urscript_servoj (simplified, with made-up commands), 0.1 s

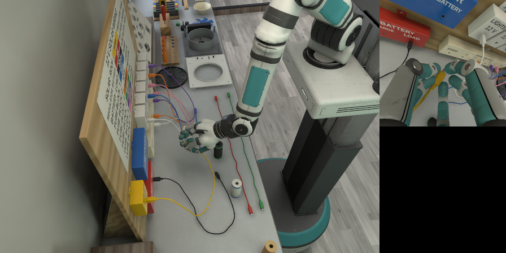R joints -34 43 126 63 -46 96, 564 148 254, 74 -28 -62, -51 -83 -24, 23, tips 0 -19 147, 18 -6 146, 11 15 146, -11 17 147, -19 -7 147. Torso joints 922. Base. Camera 561 767 1059, -1 -65 -76, -100 8 -5
servoj([-0.5948, 0.7538, 2.1998, 1.0919, -0.8103, 1.6694])
rq_move(219)
set_thumb([0.000, -0.019, 0.147])
set_index([0.018, -0.006, 0.146])
set_middle([0.011, 0.015, 0.146])
set_ring([-0.011, 0.017, 0.147])
set_little([-0.019, -0.007, 0.147])
set_torso([0.922])
set_base([0.000, 0.000, 0.0000])

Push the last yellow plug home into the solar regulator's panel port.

servoj([-0.5889, 0.7433, 2.1564, 0.9562, -0.7482, 1.6382])
rq_move(224)
set_index([0.018, -0.006, 0.147])
set_middle([0.011, 0.015, 0.147])
set_ring([-0.014, 0.004, 0.143])
set_little([-0.011, 0.004, 0.142])
